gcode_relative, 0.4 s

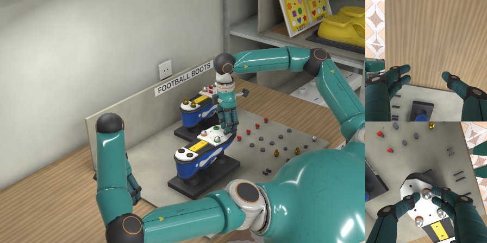R 499 -4 172, 0 -1 -100, -99 14 0, 22, tips 0 -20 146, 12 18 147, -12 19 147. L 349 458 177, 0 -1 -100, 91 41 0, 62, tips 0 40 145, 12 -39 146, -12 -39 147. Base. Camera -741 850 1076, 76 -42 -50, -51 -86 -5

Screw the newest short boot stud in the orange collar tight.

T1 G91 G1 X-0.2 Y1.9 Z-0.2 A0.1 B-0.1 C45.5 S20.8
T2 G91 G1 X0.0 Y0.0 Z0.0 A0.0 B0.0 C0.0 S62.8
